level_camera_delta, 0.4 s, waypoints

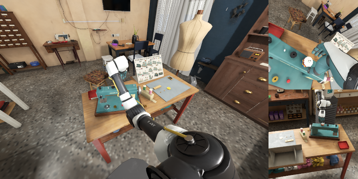R -104 418 605, 0 100 0, -17 0 99, 54, tips 15 12 125, 21 81 125, 4 81 125, -12 82 122, -27 84 109. Base. Head -39 38. Camera 682, 1 64 77, 100 -2 0

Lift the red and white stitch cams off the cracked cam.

R500532501500500499501t500500500i500501501m500500500r500500500l500500500 B500500500
